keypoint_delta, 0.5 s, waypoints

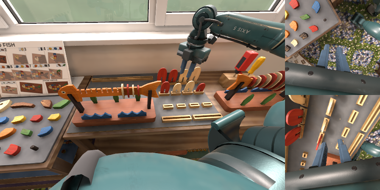R 201 269 415, 0 100 0, 61 0 -79, 26. L -411 183 80, -1 100 0, 73 1 -68, 17. Base. Head -24 45. Camera 1173, 0 71 71, 100 0 0

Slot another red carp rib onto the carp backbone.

R652557545525500510479500491 L500500500 B500500500 E500500
